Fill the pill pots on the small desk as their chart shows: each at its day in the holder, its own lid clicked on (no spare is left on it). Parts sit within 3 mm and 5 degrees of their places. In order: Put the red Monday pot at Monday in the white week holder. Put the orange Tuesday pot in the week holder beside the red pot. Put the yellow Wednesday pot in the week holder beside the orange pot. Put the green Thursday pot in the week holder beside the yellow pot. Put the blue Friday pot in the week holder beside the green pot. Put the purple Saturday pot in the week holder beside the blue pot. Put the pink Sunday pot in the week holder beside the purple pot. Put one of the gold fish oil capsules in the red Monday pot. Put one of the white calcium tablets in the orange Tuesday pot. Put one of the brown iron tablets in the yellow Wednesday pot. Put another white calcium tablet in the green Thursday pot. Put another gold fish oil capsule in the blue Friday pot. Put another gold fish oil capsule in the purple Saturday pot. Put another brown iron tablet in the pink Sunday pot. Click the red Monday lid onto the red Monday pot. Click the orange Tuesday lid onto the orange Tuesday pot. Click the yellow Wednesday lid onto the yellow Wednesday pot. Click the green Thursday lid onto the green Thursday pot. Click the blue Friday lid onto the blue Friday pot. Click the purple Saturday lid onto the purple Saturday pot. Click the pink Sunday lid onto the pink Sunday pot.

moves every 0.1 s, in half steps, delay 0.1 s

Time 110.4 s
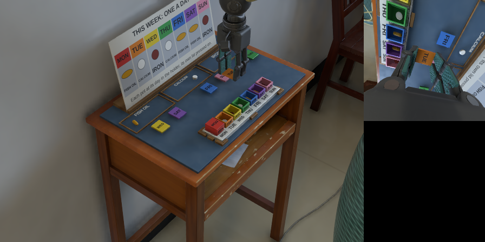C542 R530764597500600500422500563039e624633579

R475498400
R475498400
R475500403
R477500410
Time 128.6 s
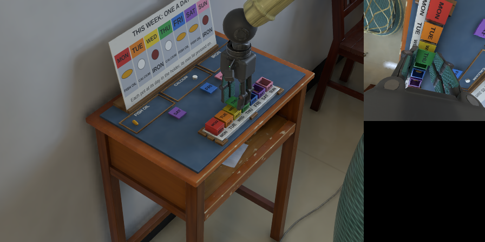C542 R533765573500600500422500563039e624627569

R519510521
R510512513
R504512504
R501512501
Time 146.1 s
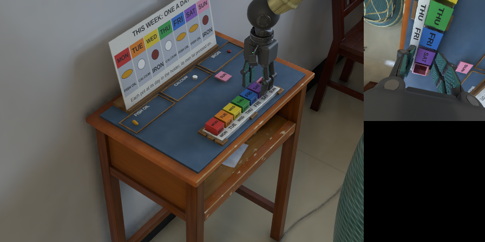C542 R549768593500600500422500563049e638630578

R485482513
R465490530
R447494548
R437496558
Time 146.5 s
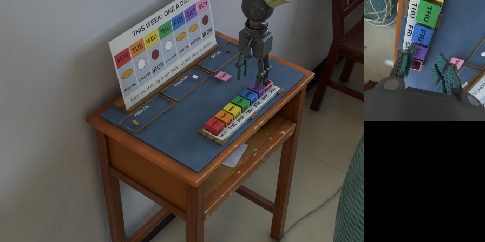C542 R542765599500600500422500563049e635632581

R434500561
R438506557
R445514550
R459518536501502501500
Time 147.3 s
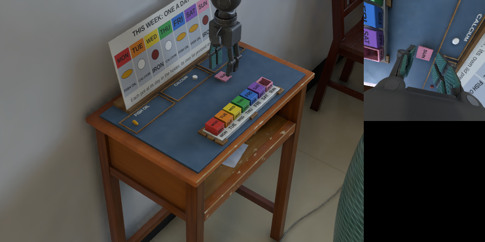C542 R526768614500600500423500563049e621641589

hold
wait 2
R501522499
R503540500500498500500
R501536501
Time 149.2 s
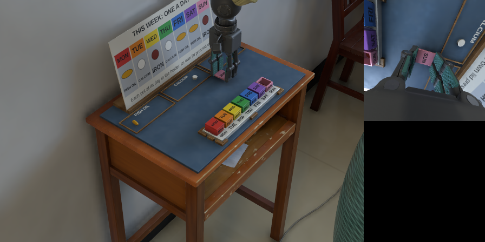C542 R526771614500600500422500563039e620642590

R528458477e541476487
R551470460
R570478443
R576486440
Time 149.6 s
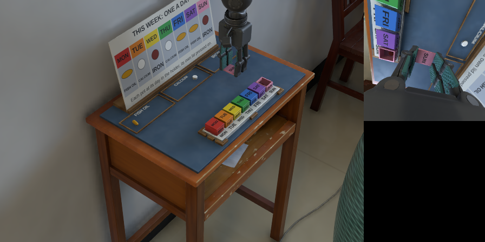C542 R537764606499600500422499563039e632635585

R570496446
R555506456499502499500
R541506467
R525504480
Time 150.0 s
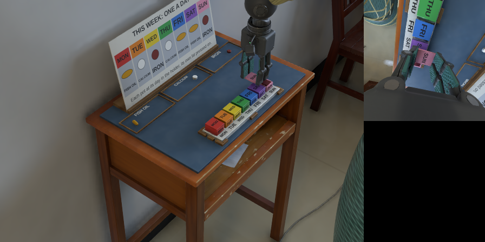C542 R549764596499600500422499563039e640630579

R513504490
R504504496
R501500499
hold
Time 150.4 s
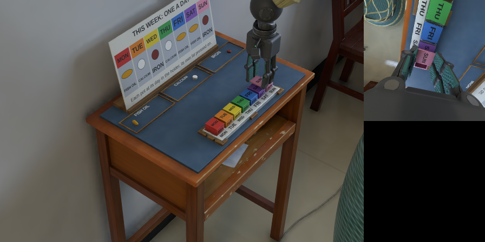C542 R551765595500600500422500563039e641629579

hold
hold
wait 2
R509502511
R517504523
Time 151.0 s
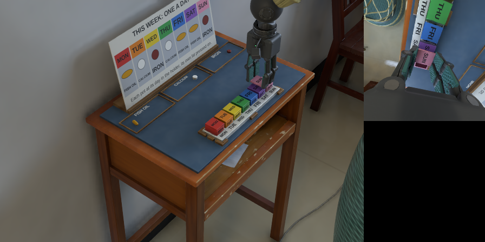C542 R551765595500600500422500563039e642629579

R520506525
R519508521
R510510513
R504512504
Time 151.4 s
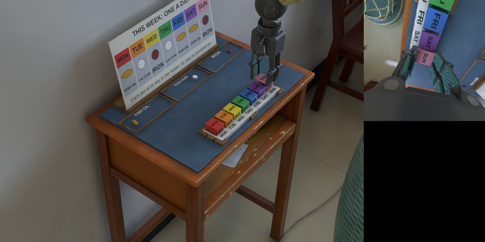C542 R555767600500600500422500563039e645631582

R500514500
R499514499
R500518500
R500522500
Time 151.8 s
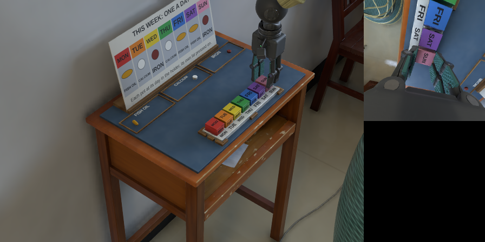C542 R555769601500600500422500563039e643631582

R500522500
hold
R500512500
R500502500
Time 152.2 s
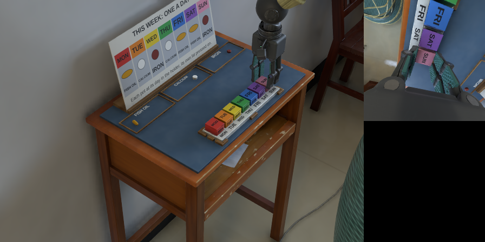C542 R555769601500600500422500563039e643631582

R500500500
R500500500
hold
hold
R500500500500500500510
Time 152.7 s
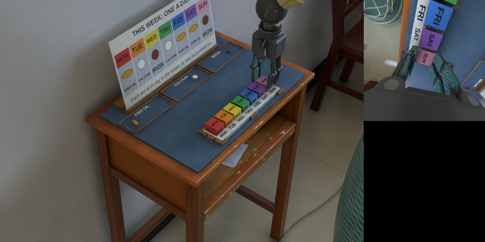C542 R555769601500600500422500563039e643631582

hold
hold
hold
R499494499
R500482500
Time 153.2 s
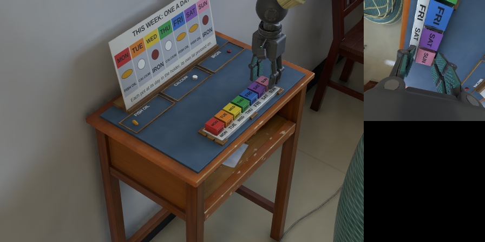C542 R555769601500600500422500563049e643631582

R500462500
R499438499
R499420499
R500412500
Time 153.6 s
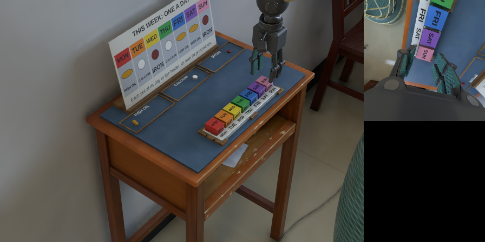C542 R555759601500600500422500563049e651628578

R500424500
R500446500e528494491
R499470499
R499488501
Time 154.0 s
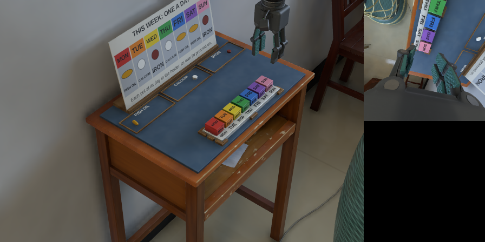C542 R555744601500600500422500563049e657626576

hold
hold
hold
hold
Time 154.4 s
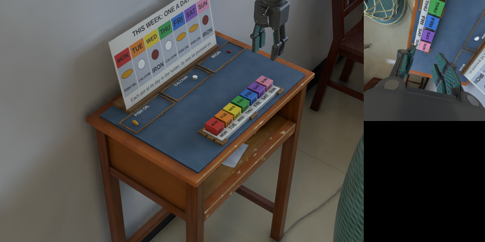C542 R555744601500600500422500563049e657626576

hold
hold
hold
hold
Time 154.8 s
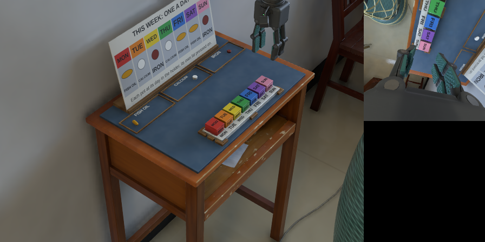C542 R555744601500600500422500563049e657626576

hold
hold
hold
hold
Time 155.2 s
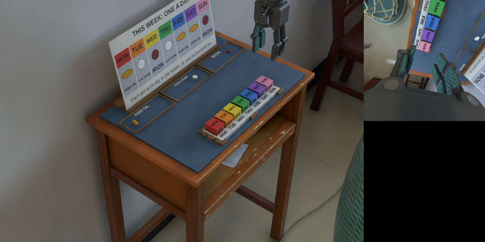C542 R555744601500600500422500563049e657626576

done
